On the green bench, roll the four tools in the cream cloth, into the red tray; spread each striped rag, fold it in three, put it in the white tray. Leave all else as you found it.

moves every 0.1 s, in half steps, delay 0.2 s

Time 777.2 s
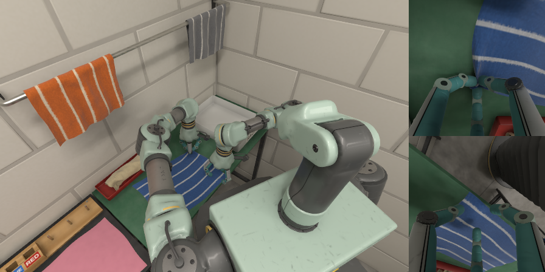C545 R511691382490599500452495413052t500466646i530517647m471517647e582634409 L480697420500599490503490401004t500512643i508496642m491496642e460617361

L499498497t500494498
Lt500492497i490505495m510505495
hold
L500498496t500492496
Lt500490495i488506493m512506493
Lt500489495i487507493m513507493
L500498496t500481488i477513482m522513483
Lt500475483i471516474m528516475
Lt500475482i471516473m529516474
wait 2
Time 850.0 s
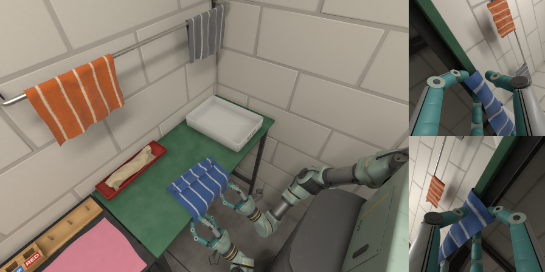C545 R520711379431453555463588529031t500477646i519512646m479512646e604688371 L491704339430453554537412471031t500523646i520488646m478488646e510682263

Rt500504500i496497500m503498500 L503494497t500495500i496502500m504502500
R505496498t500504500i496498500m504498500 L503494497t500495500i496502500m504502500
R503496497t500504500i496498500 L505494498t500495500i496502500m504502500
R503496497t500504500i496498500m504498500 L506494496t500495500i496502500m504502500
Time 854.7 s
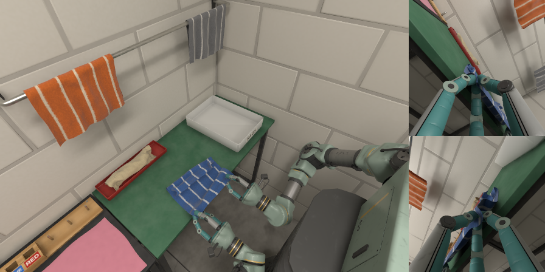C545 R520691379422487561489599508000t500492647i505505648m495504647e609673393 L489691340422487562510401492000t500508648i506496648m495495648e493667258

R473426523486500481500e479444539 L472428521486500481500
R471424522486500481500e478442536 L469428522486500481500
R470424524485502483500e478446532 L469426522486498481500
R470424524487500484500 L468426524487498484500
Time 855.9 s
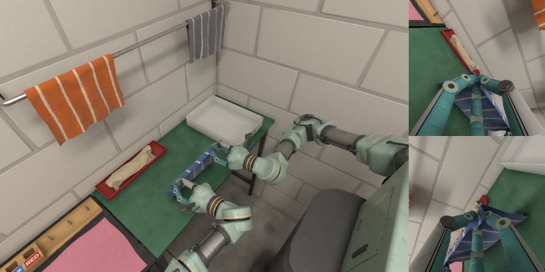C545 R505657392423523560518597486000t500492647i505505648m496504647e598647407 L473657353423523560482403514000t500508648i506496648m495496648e478633262

R471426527491500485500 L468426525489500485500e491420511
R471426527488500486500 L470426524490498487500e495426513
R471426527488500486500 L470426524490500487500
R470424529490500487500 L469426526490500487500
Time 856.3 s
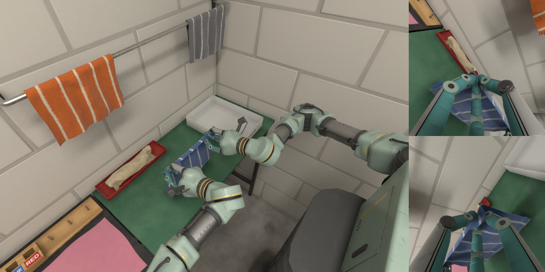C545 R499646397426533558526594480000t500492647i505505648m496504647e594635409 L468646358426533558474406520000t500508648i506496648m495496648e476620263

R470426529490500487500 L468426525490500487500
R470426529490502487500 L469426526490500487500
R470426529490502487500 L469426526490500487500
R471426527490500487500 L469426526490500487500
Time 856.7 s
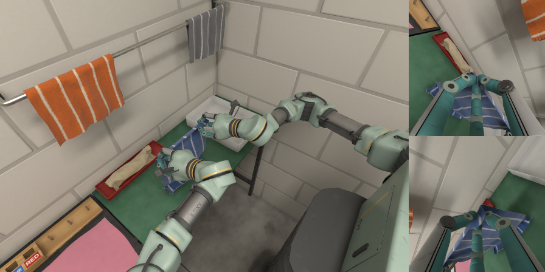C545 R493633402429543556534590473000t500492647i505505648m496504647e591623410 L462632363429543556466410526000t500508648i506496648m495496648e476609265

R471426527489500489500 L469426526490498487500i461523460
R471426527489500489500 L470426524490498487500
R473430528491500490500 L472430525491500490500
R476434527493500491500 L474434521491500490500
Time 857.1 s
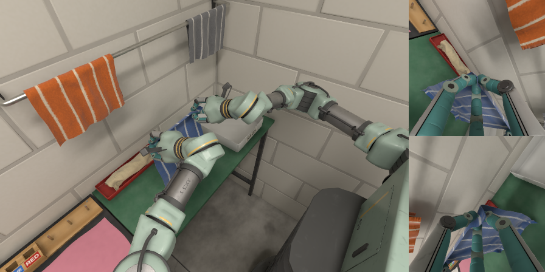C545 R488622406432551553540586469000t500492647i505505648m496504647e587612409 L457622367432550553460414531000t500508648i506496647m495496648e477599269

R481444520493500491500 L477446519493500491500
R486456518 L483456515
R493472512m535479463 L488472508497500497500
R497484507499502497500 L495484502
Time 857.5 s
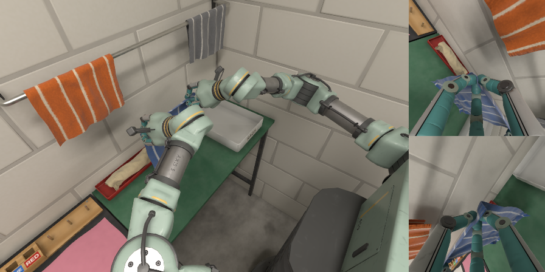C545 R484613410435557551545582465000t500492647i506503648m497503646e583604407 L453613371435556551455417535000t500508648i506496647m495496648e480592272

hold
hold
hold
hold
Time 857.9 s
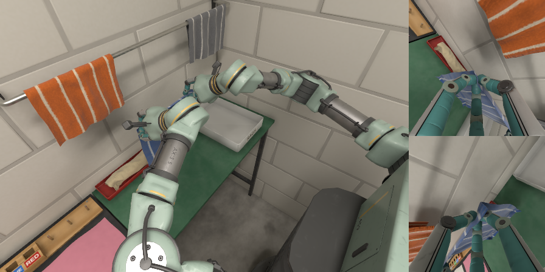C545 R484611411436558551545582464000t500492647i506504648m497503646e582603406 L453611371436557551455418535000t500508648i506496647m495496648e480591273

hold
hold
Rm534480464
hold
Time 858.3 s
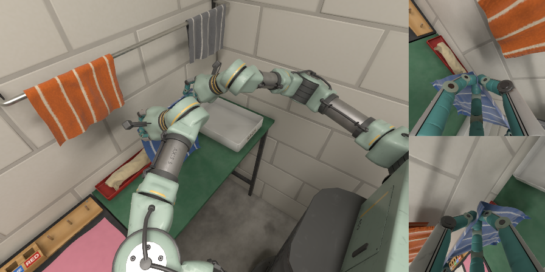C545 R484611411436558551545582464000t500492647i506503648m497503645e582603406 L453611372436557551455418535000t500508648i506496647m495496648e480591273

hold
hold
hold
hold
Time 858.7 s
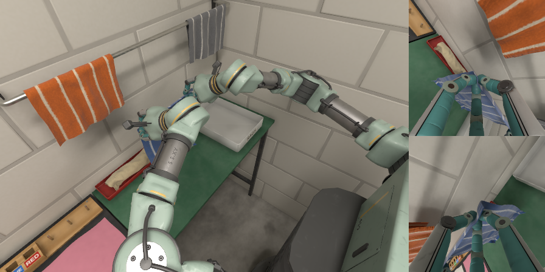C545 R484611411436558551545582464000t500492647i506503648m497503645e582603406 L453611372436557551455418535000t500508648i506496647m495496648e480591273

hold
hold
hold
hold
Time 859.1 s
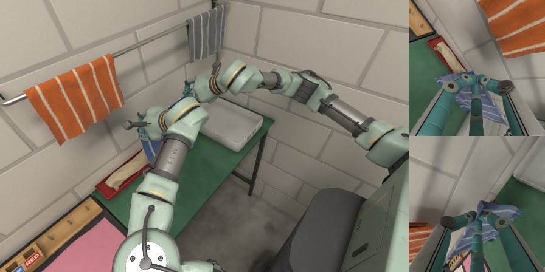C545 R484611411436558550545582464000t500492647i506503648m498503645e582603406 L453611372436557551455418535000t500508648i506496647m495496648e480591273

hold
hold
hold
hold
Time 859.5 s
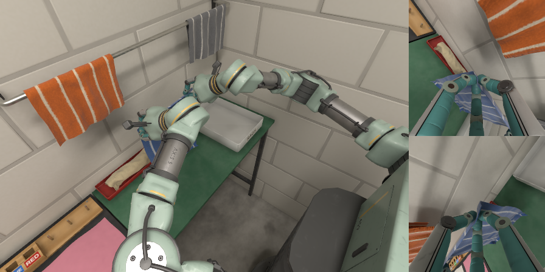C545 R484611411436558551545582464000t500492647i506503648m498503645e582603406 L453611372436557551455418535000t500508648i506496647m495496648e480591273

hold
R504498502500500500500
hold
hold
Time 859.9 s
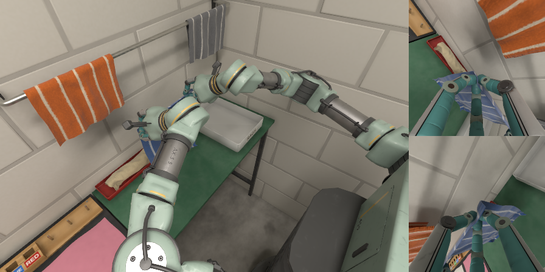C545 R484611411436558550545582464000t500492647i506503648m498503645e582603406 L453611371436557551455418535000t500508648i506496647m495496648e480591273

Rm533479465
hold
R503496499
hold
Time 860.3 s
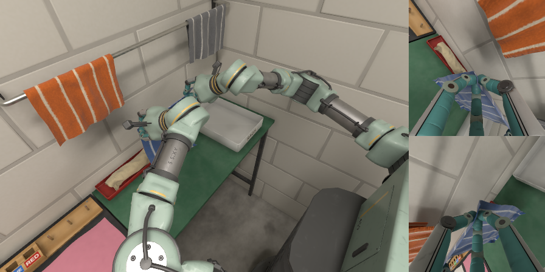C545 R484612411436558550545582464000t500492647i506503648m498503645e582603406 L453611372436557551455418535000t500508648i506496647m495496648e480591273

hold
hold
hold
hold
hold
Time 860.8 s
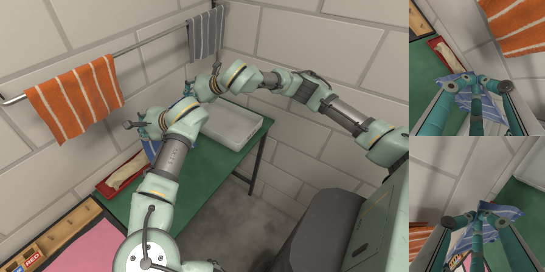C545 R484611411436558550545582464000t500492647i506503648m498503645e582603406 L453611372436557551455418535000t500508648i506496647m495496648e480591273

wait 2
R505504498 L502506496
R508512497 L503514493
R510524496 L507526490
R514532493 L510532487500498500500
R517538490 L513538484
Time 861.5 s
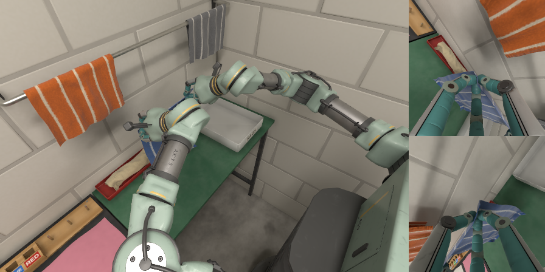C545 R484613411436558550545582464000t500492647i506503648m498503645e583604407 L453613371436557551455418535000t500508648i506496647m495496648e480592273

R523540488 L517540481
R524536484 L521538481
R527530483 L523534477
R530526480 L525528476499498497500
